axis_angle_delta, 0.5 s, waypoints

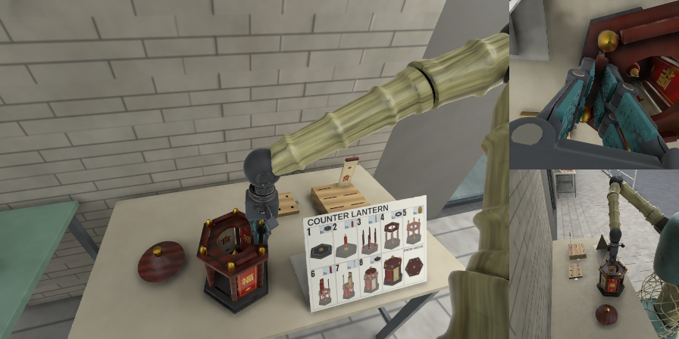R 507 -141 236, -1 1 -100, 26 96 0, 11. Base. Head -15 37. Camera 134 -23 764, 77 -21 -61, -26 -97 0

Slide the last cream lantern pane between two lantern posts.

position: -0.1 0.0 -0.4; gripper: 2.6
base: 0.0 0.0 0.0
